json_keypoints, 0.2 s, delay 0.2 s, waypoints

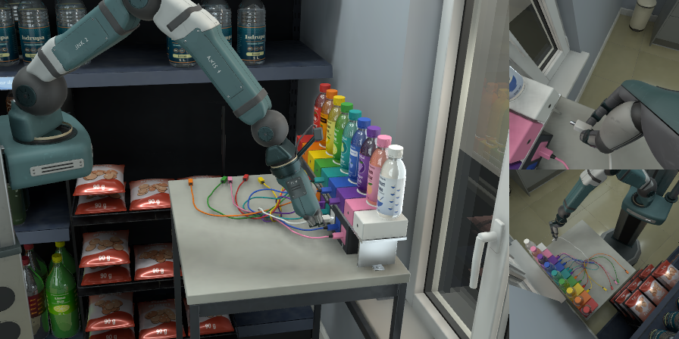R 539 -404 129, 59 26 -76, -28 -83 -49, 1, tips 15 35 124, 16 57 125, 7 45 63. Base. Camera -174 -1384 752, 45 80 -39, 87 -48 1
{"arm": {"points": [468.0, -435.0, 220.1, 542.2, -395.3, 133.9, 536.4, -412.9, 123.4], "thumb": [15.1, 34.5, 123.7], "index": [16.2, 56.7, 124.8], "middle": [6.8, 44.8, 62.9]}, "base": [0.0, 0.0, 0.000]}

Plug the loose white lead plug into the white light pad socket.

{"arm": {"points": [486.6, -451.1, 212.2, 560.1, -411.8, 125.3, 555.0, -428.6, 115.7], "thumb": [17.0, 51.3, 117.7], "index": [19.0, 40.5, 118.0], "middle": [6.8, 44.8, 62.8]}, "base": [0.1, 0.0, 0.000]}
